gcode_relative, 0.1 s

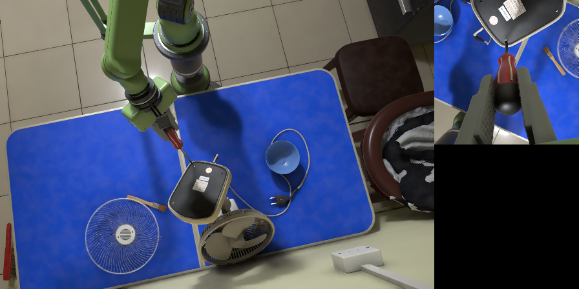R 341 -17 389, 38 26 -89, 73 -68 11, 24. Camera 525 87 1193, -19 1 -98, 4 100 0

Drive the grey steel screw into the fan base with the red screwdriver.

G91 G1 X0.5 Y-0.2 Z-0.1 A4.3 B3.9 C-10.1 S0.0
